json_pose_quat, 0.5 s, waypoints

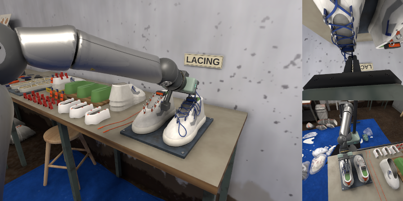R 694 -101 158, 87 1 -49, -1 100 0, 3. Base. Camera 69 -349 374, 77 52 -36, 56 -83 0
{"arm": {"position": [0.694, -0.101, 0.158], "rotation": [0.505, -0.002, 0.863, 0.003], "gripper": 0.003}, "base": [0.000, 0.000, 0.000]}

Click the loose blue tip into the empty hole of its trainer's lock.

{"arm": {"position": [0.695, -0.100, 0.149], "rotation": [0.501, -0.002, 0.865, 0.003], "gripper": 0.000}}
